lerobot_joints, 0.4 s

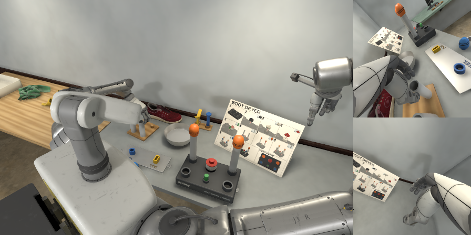R joints 94 68 -64 76 -99 80 -145, 721 -290 519, 0 0 -100, 100 -8 0, 69, tips 12 8 134, 26 93 135, 7 94 135, -11 43 71. L joints 35 77 -41 74 120 -68 -75, 579 555 138, 0 -1 -100, -38 92 -1, 48, tips 13 -19 134, 25 -83 135, 7 -83 135, -11 -43 72. Torso joints 761. Base. Camera -64 -377 993, 58 55 -60, 69 -73 -1
{"right_j1.pos": 94.3, "right_j2.pos": 68.2, "right_j3.pos": -64.4, "right_j4.pos": 76.4, "right_j5.pos": -99.4, "right_j6.pos": 79.7, "right_j7.pos": -145.5, "right_grip.pos": 67, "right_thumb_x.pos": 11.6, "right_thumb_y.pos": 7.8, "right_thumb_z.pos": 134.0, "right_index_x.pos": 26.1, "right_index_y.pos": 93.4, "right_index_z.pos": 135.3, "right_middle_x.pos": 6.7, "right_middle_y.pos": 93.6, "right_middle_z.pos": 135.3, "right_ring_x.pos": -10.7, "right_ring_y.pos": 43.5, "right_ring_z.pos": 71.4, "left_j1.pos": 35.3, "left_j2.pos": 76.7, "left_j3.pos": -40.6, "left_j4.pos": 74.2, "left_j5.pos": 120.3, "left_j6.pos": -68.0, "left_j7.pos": -75.1, "left_grip.pos": 46, "left_thumb_x.pos": 13.4, "left_thumb_y.pos": -19.1, "left_thumb_z.pos": 133.8, "left_index_x.pos": 25.3, "left_index_y.pos": -82.5, "left_index_z.pos": 135.2, "left_middle_x.pos": 6.8, "left_middle_y.pos": -83.1, "left_middle_z.pos": 134.8, "left_ring_x.pos": -11.0, "left_ring_y.pos": -43.3, "left_ring_z.pos": 71.6, "t1.pos": 761.1, "forward.pos": 0.0, "left.pos": 0.0, "turn_left.pos": 0.0}

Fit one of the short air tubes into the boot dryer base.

{"right_j1.pos": 94.3, "right_j2.pos": 68.2, "right_j3.pos": -64.4, "right_j4.pos": 76.5, "right_j5.pos": -99.4, "right_j6.pos": 79.7, "right_j7.pos": -145.5, "right_grip.pos": 67, "right_thumb_x.pos": 11.9, "right_thumb_y.pos": 7.8, "right_thumb_z.pos": 134.0, "right_index_x.pos": 26.0, "right_index_y.pos": 93.5, "right_index_z.pos": 135.4, "right_middle_x.pos": 6.6, "right_middle_y.pos": 93.3, "right_middle_z.pos": 135.3, "right_ring_x.pos": -10.8, "right_ring_y.pos": 43.3, "right_ring_z.pos": 71.2, "left_j1.pos": 34.5, "left_j2.pos": 74.8, "left_j3.pos": -40.7, "left_j4.pos": 72.5, "left_j5.pos": 119.3, "left_j6.pos": -67.3, "left_j7.pos": -76.5, "left_grip.pos": 32, "left_thumb_x.pos": 14.9, "left_thumb_y.pos": -31.9, "left_thumb_z.pos": 131.8, "left_index_x.pos": 25.3, "left_index_y.pos": -75.7, "left_index_z.pos": 134.2, "left_middle_x.pos": 6.7, "left_middle_y.pos": -76.4, "left_middle_z.pos": 133.8, "left_ring_x.pos": -11.0, "left_ring_y.pos": -43.3, "left_ring_z.pos": 68.6, "t1.pos": 761.1, "forward.pos": 0.0, "left.pos": 0.0, "turn_left.pos": 0.0}
